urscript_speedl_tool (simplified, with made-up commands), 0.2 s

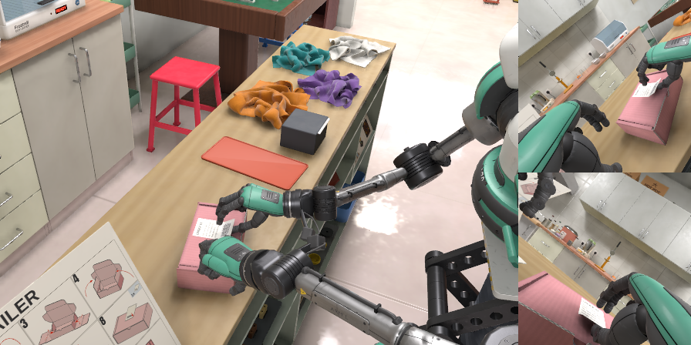R -29 787 871, -66 75 7, -74 -67 9, 24, tips 16 26 124, 24 64 125, 7 65 125, -10 41 63, -22 40 56. L -30 731 665, -24 94 24, 65 34 -68, 56, tips 15 -11 124, 24 -82 125, 6 -82 125, -10 -40 66, -22 -39 60. Base. Camera 873, 3 59 80, 100 -5 0

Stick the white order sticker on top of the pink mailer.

right: speedl(in_tool([0.001, 0.011, 0.004, 0.63, 0.03, -0.02]), a=5)
right: rq_move(156)
right: set_thumb([-0.002, -0.020, -0.002])
right: set_index([0.000, 0.013, -0.001])
right: set_middle([0.000, 0.013, -0.001])
right: set_ring([0.000, 0.000, 0.005])
right: set_little([-0.001, -0.001, 0.006])
left: speedl(in_tool([0.000, 0.000, 0.000, 0.00, 0.00, 0.00]), a=5)
left: rq_move(108)
left: set_thumb([0.000, 0.000, 0.000])
left: set_index([0.000, 0.000, 0.000])
left: set_middle([0.000, 0.000, 0.000])
left: set_ring([0.000, 0.000, 0.000])
left: set_little([0.000, 0.000, 0.000])
set_base([0.000, 0.000, 0.00])
